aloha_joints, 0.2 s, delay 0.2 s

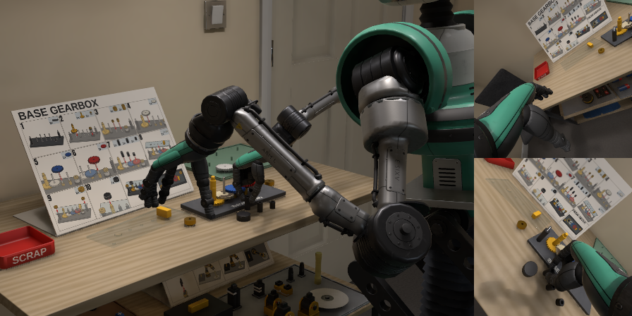R joints 82 21 -100 106 32 -75 88, 463 54 43, 2 1 -100, 99 16 2, 1, tips 15 36 124, 16 59 125, 6 45 63, -10 43 56, -22 41 51. L joints -21 33 58 134 64 -91 -8, 315 456 174, 0 0 -100, -100 0 0, 96, tips 15 12 123, 21 -106 124, 4 -106 125, -13 -107 122, -28 -104 102. Torso joints 232. Base. Camera -414 1284 580, 57 -77 -28, -80 -59 0
[-0.373, 0.576, 1.019, 2.342, 1.108, -1.594, -0.132, 1.00, 0.015, 0.012, 0.123, 0.021, -0.106, 0.124, 0.004, -0.106, 0.125, -0.013, -0.107, 0.122, -0.028, -0.104, 0.102, 1.423, 0.370, -1.740, 1.855, 0.551, -1.306, 1.536, 0.01, 0.015, 0.036, 0.124, 0.016, 0.059, 0.125, 0.006, 0.045, 0.063, -0.010, 0.043, 0.056, -0.022, 0.041, 0.051, 0.232, 0.000, 0.000, 0.000]

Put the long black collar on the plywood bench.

[-0.374, 0.576, 1.019, 2.342, 1.108, -1.594, -0.133, 1.00, 0.015, 0.012, 0.123, 0.021, -0.106, 0.124, 0.004, -0.106, 0.125, -0.013, -0.107, 0.122, -0.028, -0.104, 0.102, 1.411, 0.359, -1.744, 1.836, 0.553, -1.305, 1.533, 0.00, 0.016, 0.048, 0.120, 0.018, 0.049, 0.122, 0.006, 0.045, 0.063, -0.010, 0.043, 0.056, -0.021, 0.041, 0.051, 0.232, 0.000, 0.000, 0.000]
